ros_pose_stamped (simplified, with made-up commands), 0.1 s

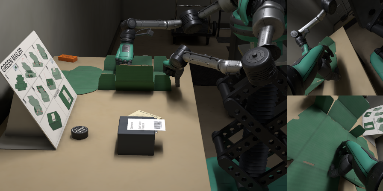R 559 -63 784, 0 -12 -99, 9 99 -12, 30, tips 15 14 110, 16 74 110, 6 43 75, -10 40 66, -21 39 59. L 355 91 814, 4 -27 -96, -12 95 -27, 27, tips 16 -18 107, 16 -76 108, 6 -44 74, -10 -40 66, -21 -39 60. Base. Camera 452 1759 1446, 2 -92 -39, -100 -3 2
right_pose: {position: {x: 0.5587, y: -0.0631, z: 0.7843}, orientation: {x: 0.043, y: 0.997, z: -0.060, w: 0.001}}
right_gripper: {position: 0.0302}
right_thumb: {thumb_x: 0.0154, thumb_y: 0.0137, thumb_z: 0.1095}
right_index: {index_x: 0.0160, index_y: 0.0743, index_z: 0.1096}
right_middle: {middle_x: 0.0062, middle_y: 0.0435, middle_z: 0.0747}
right_ring: {ring_x: -0.0099, ring_y: 0.0400, ring_z: 0.0658}
right_little: {little_x: -0.0210, little_y: 0.0394, little_z: 0.0591}
left_pose: {position: {x: 0.3553, y: 0.0906, z: 0.8142}, orientation: {x: -0.063, y: 0.989, z: -0.136, w: 0.010}}
left_gripper: {position: 0.0268}
left_thumb: {thumb_x: 0.0162, thumb_y: -0.0179, thumb_z: 0.1065}
left_index: {index_x: 0.0161, index_y: -0.0758, index_z: 0.1076}
left_middle: {middle_x: 0.0060, middle_y: -0.0436, middle_z: 0.0742}
left_ring: {ring_x: -0.0098, ring_y: -0.0400, ring_z: 0.0663}
left_little: {little_x: -0.0214, little_y: -0.0391, little_z: 0.0596}
base: {forward: 0.0000, left: 0.0000, turn_left: 0.000}

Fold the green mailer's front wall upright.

right_pose: {position: {x: 0.5573, y: -0.0686, z: 0.7730}, orientation: {x: 0.043, y: 0.996, z: -0.073, w: -0.003}}
right_gripper: {position: 0.0318}
right_index: {index_x: 0.0150, index_y: 0.0783, index_z: 0.1126}
right_middle: {middle_x: 0.0060, middle_y: 0.0435, middle_z: 0.0750}
right_ring: {ring_x: -0.0099, ring_y: 0.0401, ring_z: 0.0656}
right_little: {little_x: -0.0207, little_y: 0.0395, little_z: 0.0592}
left_pose: {position: {x: 0.3538, y: 0.0947, z: 0.8140}, orientation: {x: -0.034, y: 0.989, z: -0.143, w: 0.006}}
left_gripper: {position: 0.0264}
left_thumb: {thumb_x: 0.0161, thumb_y: -0.0178, thumb_z: 0.1065}
left_index: {index_x: 0.0165, index_y: -0.0756, index_z: 0.1080}
left_little: {little_x: -0.0212, little_y: -0.0391, little_z: 0.0597}
base: {forward: 0.0000, left: 0.0002, turn_left: 0.001}
